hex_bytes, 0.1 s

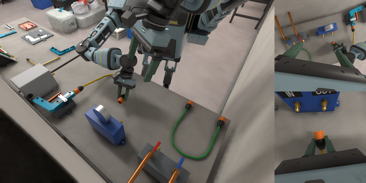R -100 645 508, -21 86 -46, -91 0 42, 31. L -3 291 354, -32 94 -14, -41 0 91, 110. Base. Camera 718, -2 76 65, 100 3 0

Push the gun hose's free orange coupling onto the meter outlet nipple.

87882F8577987FC8B4FF6800800800800800800000800800800
